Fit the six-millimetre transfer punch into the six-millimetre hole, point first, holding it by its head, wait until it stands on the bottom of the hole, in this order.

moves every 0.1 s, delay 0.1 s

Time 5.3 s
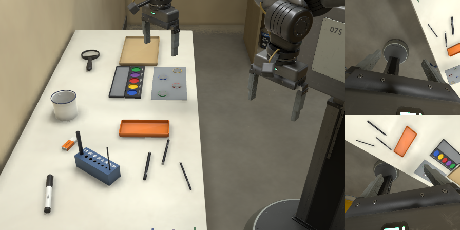C537 R492639523500600500431500572110e529552572 L560640443500600500430500572110e622553425

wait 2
R499500502
R498499506499501500500
R496499511497503501500
R495499516496504501500
R495500521496504501500e505505524
R494502523495505500500e507507527
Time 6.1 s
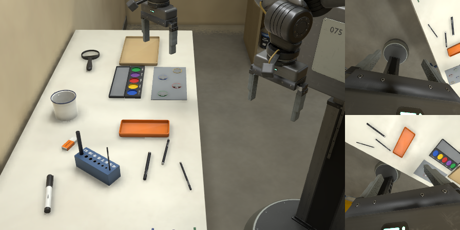C537 R491639525499600498432501574110e530554578 L560640443500600500430500572110e622553425

R494504525494505500500e506511531
R494506527493506500500e506516536
R495509528492506500500e506519538
R497514527491506499500e506524540
R499519525490505499500e505529540
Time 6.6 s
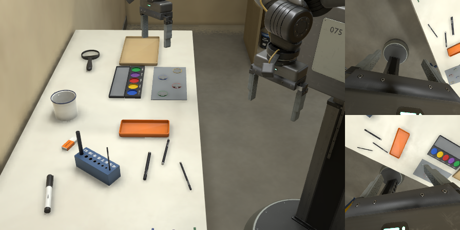C537 R487642539498599486440510580110e533560594 L560640443500600500430500572110e622553425

R501523521490504498500
R503527515489503497500
R505531508489501497500
R507535500488500496500e497548528
R509536492488498496500e493551521
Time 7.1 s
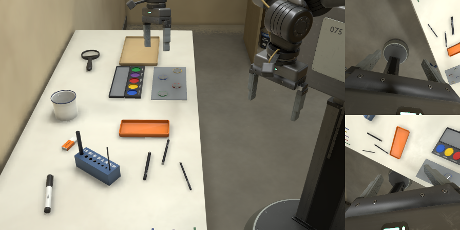C537 R488654549501594467446528579110e535578613 L560640443500600500430500572110e622553425

R511537482488496496500e490554516
R513535473489494497500e486553508
R516534464489492497500e483552501
R517529457490490497500e479549493
R519526451490488498500e476547485
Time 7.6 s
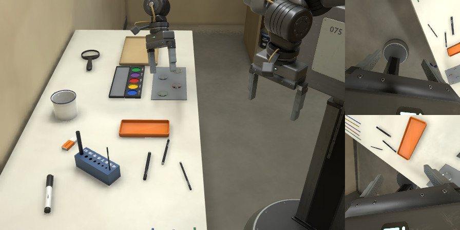C537 R493670541509586451443545569110e529604620 L560639443500600500430500572110e622553425

R521520446491486499500e474541478
R522515445492485501500e473534473
R523511445493485502500e473527468 Le500500500
R524506446494484504500e473519465
R524501448495483505500e473509461
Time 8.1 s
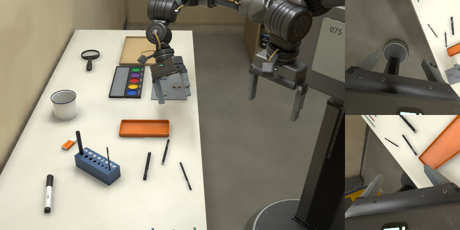C537 R503682515523578441431555546110e516624608 L560640443500600500430500572110e622553425

R524499452497483506500e476505459
R522497457498484507500e478500459
R522496462498484508500e479493460
R519495467499485509500e483489462
R517494471500486510500e486484463
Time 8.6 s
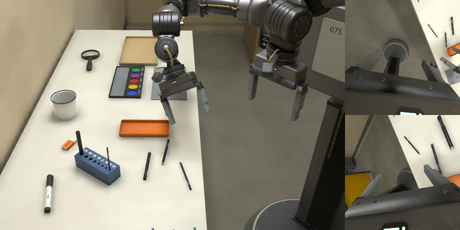C537 R515682489533577445415549518110e504626588 L560640443500600500430500572110e622553426

R514494476501487510500e488481465
R511494480501488509500e490480470
R509494484501490509500e493481474
R507496488501491508500e496482477
R505496491501493507500e498482481
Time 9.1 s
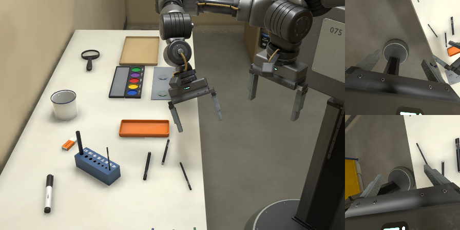C537 R522679477531583453406534498110e499617572 L560640443500600500430500572110e622553426

R504496493501494506500e499486483
R503496494501495505500e499489486
R502498496501497504500e499491491
hold
R500499499500499501500
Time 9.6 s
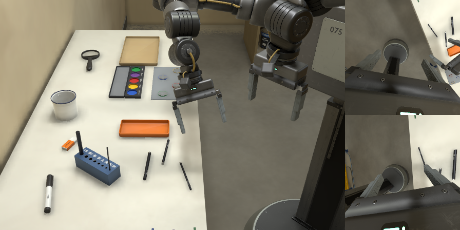C537 R523678474527586458404525490110e498610564 L560640443500600500430500572110e622553425

hold
hold
hold
R499504496503499502460
R496509490507498504460
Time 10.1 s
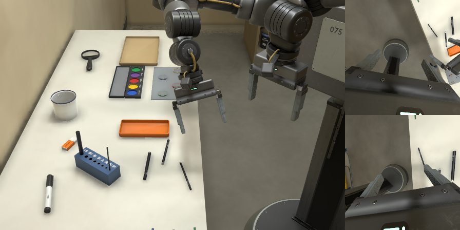C537 R523678473526587458403524489110e498610563 L560640443500600500430500572110e622553425

R492517479511496507460
R489523472514495509460
R487529468516495510460
R486533468516495510464
R487536471516495510500e517501425
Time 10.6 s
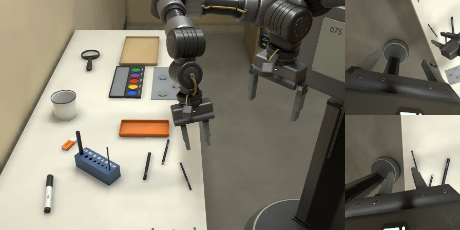C537 R518688462517597480402514486040e498607538 L560640443500600500430500572110e622553425

R488538475516495511500
R491537481516494511500
R494533488515495510500
R497525494513496509500
R498516498510497507500
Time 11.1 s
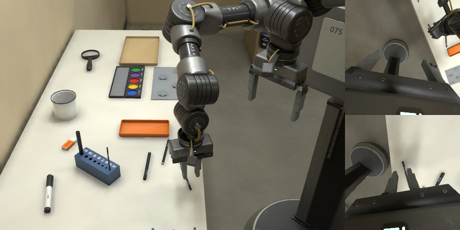C537 R514704452503600505402504479026e508611504 L560640443500600500430500572110e622553425

R499507499
hold
hold
hold
R500500500
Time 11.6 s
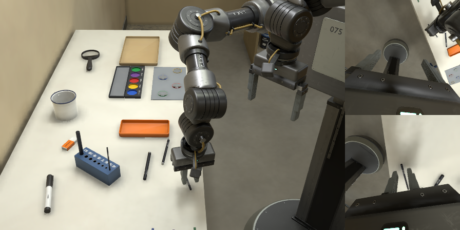C537 R513709451497599514403500477026e513613496 L560640443500600500430500572110e622553425

R501501500
R501503500
R500505501
R499505501
R499505500
R500505500
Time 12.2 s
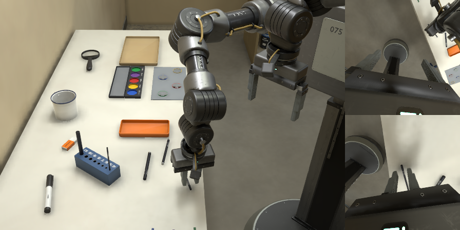C537 R513710452497599514403500477026e513614496 L560640443500600500430500572110e622553425

R501505500
R500505500
R500505500
R500505500
R500504500
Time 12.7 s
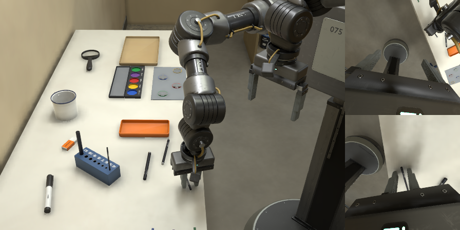C537 R513713452497599514403500477026e513616495 L560640443500600500430500572110e622553425

R500503500
R500503500
R500503500
R500500500
hold
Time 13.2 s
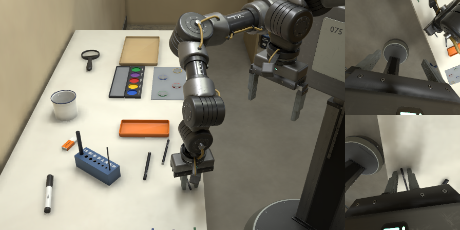C537 R513714452497599514403500477026e513617495 L560640443500600500430500572110e622553425

hold
hold
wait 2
R500500500500500500474
hold
hold
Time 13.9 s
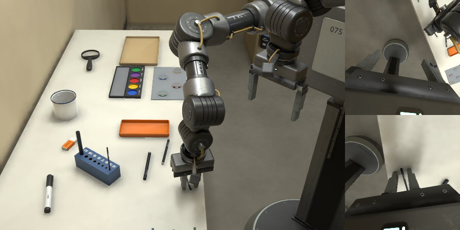C537 R513714452497599514403500477026e513617495 L560640443500600500430500572110e622553425

R501500500
hold
hold
hold
R499495500499500501500
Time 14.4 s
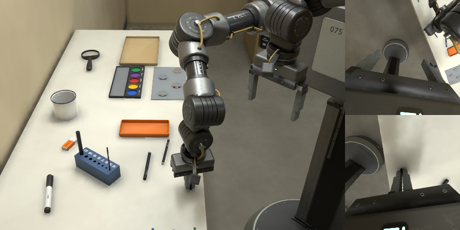C537 R513714452497599514403500477005e513617495 L560640443500600500430500572110e622553425

R498488500496501501500
R493475499491504502500
R487464499487506502500
R479457499483507502500
R474456499482507503500
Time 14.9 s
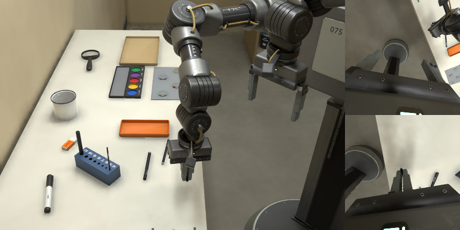C537 R509703451494600501402494483005e508612504 L560640443500600500430500572110e622553425

R468458498481508503500
R466461498481508503500e486485549
R464465499480508503500
R463466500480508504500
R462469502480508504500
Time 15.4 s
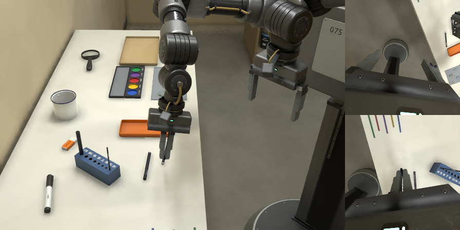C537 R493684450486594469401486500005e500604528 L560640443500600500430500572110e622553425

R461472503480508503500
R462477503480507503500
R462479503480507503500
R462482503481508504500
R462484505481508504500e500515535
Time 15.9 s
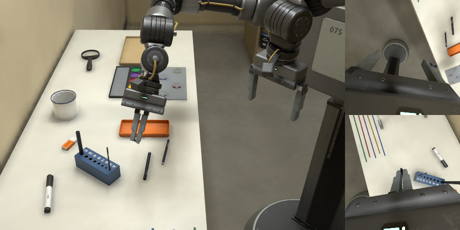C537 R474671452476578442403483518005e497608551 L560640443500600500430500572110e622553425

R463488505480508504500e501516532
R463491506480508503500e502520530
R465497505480508503500
R467502505480508504500
R474509506480508504500
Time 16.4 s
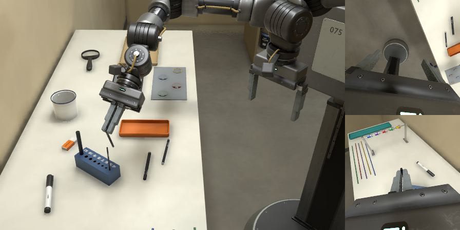C537 R455667454462553425408487537005e497617566 L560640443500600500430500572110e622554425

R482514508480508504500
R491517510480508504500
R498516512480508504500
R503513512482507503500
R504509510486505502500
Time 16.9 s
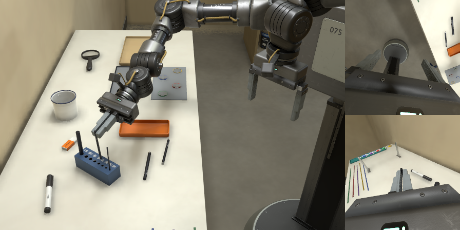C537 R448673459448524418415496553005e500632573 L560640443500600500430500572110e622553426

R504505505492503501500
hold
R502500499
hold
hold
hold
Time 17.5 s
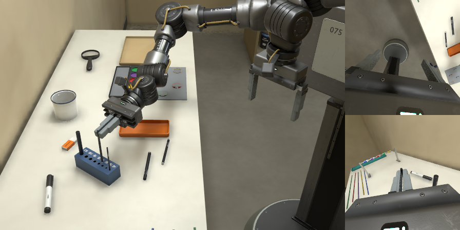C537 R449675462445515418417500556005e501638575 L560640443500600500430500572110e622553426

hold
R501500499
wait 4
R500502499500500501500
R500504499
R500505500
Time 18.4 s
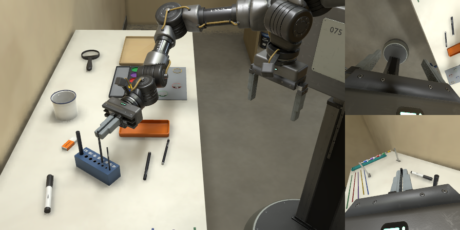C537 R450676461445515418417499556005e501639574 L560640443500600500430500572110e622553426

R500504501
R500504501
R500503500
R500503500
R501503500
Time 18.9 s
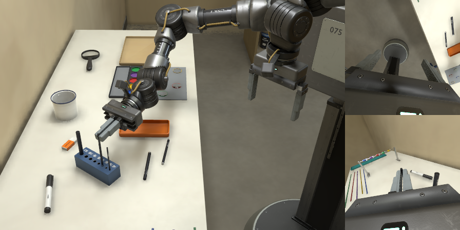C537 R449678461445515418417499556005e501640574 L560640443500600500430500572110e622553426

R501504500e499500496
R501504500
R500505500
R500506500
R500506499
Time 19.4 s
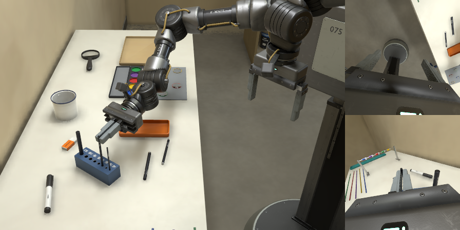C537 R449680461445515418417499556005e501640573 L560640443500600500430500572110e622553425

R500505500
R501505500
R501506500
R501507500
R500507500
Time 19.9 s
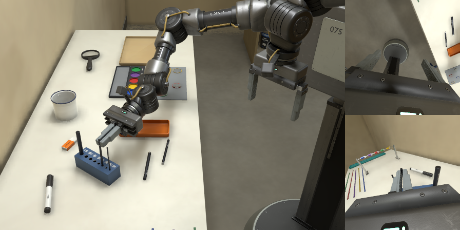C537 R449683461445515418417499556005e501642572 L560640443500600500430500572110e622553425

R500506500
R500504500
R501503500
R501503500
R501503500
